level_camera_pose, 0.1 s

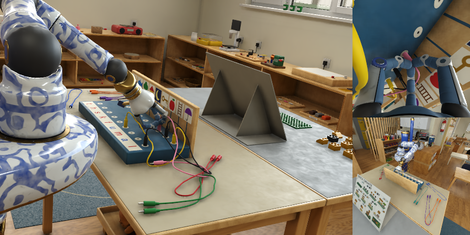R -3 436 1293, 61 72 34, 61 -70 38, 2, tips 0 -7 130, 10 4 133, -8 4 133. Base. Camera 1244, 4 30 95, 99 -12 0
R499609573561572534561430538002t500500500i500500500m500500500 B500500500

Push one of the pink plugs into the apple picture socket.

R499608573561571534561430537023t500486504i508506500m490507500
